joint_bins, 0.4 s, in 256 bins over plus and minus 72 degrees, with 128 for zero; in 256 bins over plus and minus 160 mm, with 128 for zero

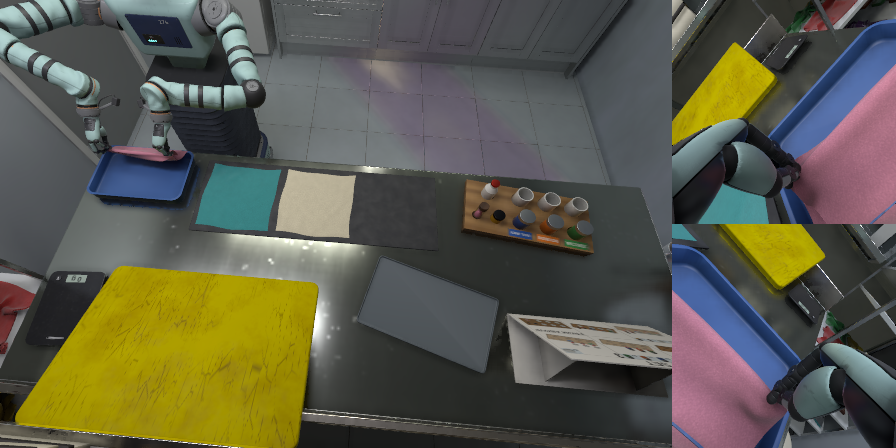R joints 103 59 -98 117 -146 76 -108, 516 -123 97, 0 0 -100, 100 0 0, 0, tips 10 44 99, 17 35 102, 3 50 104. L joints 69 43 -53 113 79 -115 110, 517 89 98, 0 1 -100, -100 0 0, 0, tips 15 -38 102, 19 -42 105, 4 -35 104. Torso joints 228. Base. Camera 1201 715 1055, -44 -3 -90, -9 100 1

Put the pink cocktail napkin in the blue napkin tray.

125 124 128 118 129 122 125 0 128 128 128 128 128 128 128 128 128 127 125 128 118 120 137 118 0 128 128 128 128 128 128 128 128 128 128 128 128 128
